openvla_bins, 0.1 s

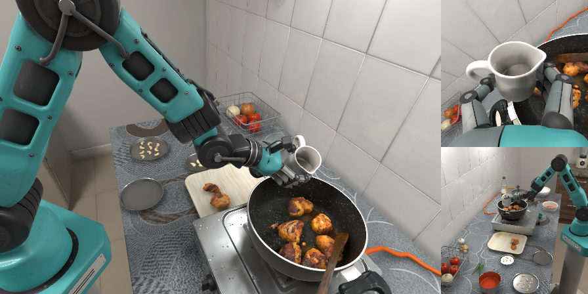R 183 40 584, 88 20 43, 3 89 -46, 59, tips 0 -35 122, 19 35 123, 0 39 123, -19 40 123. Camera 680, 3 -79 -61

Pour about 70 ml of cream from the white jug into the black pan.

128 128 128 128 128 128 108 128 128 128 128 128 128 128 128 128 128 128 128
